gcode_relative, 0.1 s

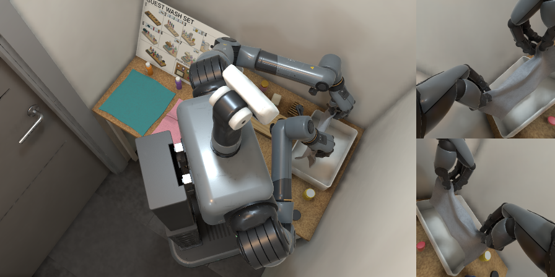R 436 52 222, 1 -1 -100, 92 -39 1, 3, tips 12 37 123, 24 55 125, 6 58 125, -13 51 121. L 553 164 219, 1 -1 -100, -58 82 -1, 0, tips 19 -41 122, 24 -58 125, 6 -56 125, -13 -49 120. Base. Camera -61 -250 1408, 10 35 -93, 96 -26 0

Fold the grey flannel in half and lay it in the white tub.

T1 G91 G1 X4.5 Y-4.0 Z-0.1 A-0.7 B-1.9 C-0.1 S0.0
T2 G91 G1 X4.8 Y-4.3 Z-0.1 A-1.5 B-1.3 C0.0 S0.0
